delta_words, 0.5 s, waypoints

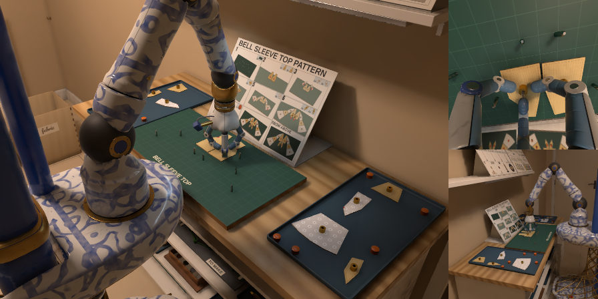R 3 668 1005, 0 100 0, -1 0 100, 27, tips 0 -21 133, 19 11 133, -19 11 133. Base. Camera 693, 0 55 83, 100 0 0

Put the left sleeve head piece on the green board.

R right 26 up 41 near 16 cw 3 close 1t500501500i500500500m500500499 B500500500
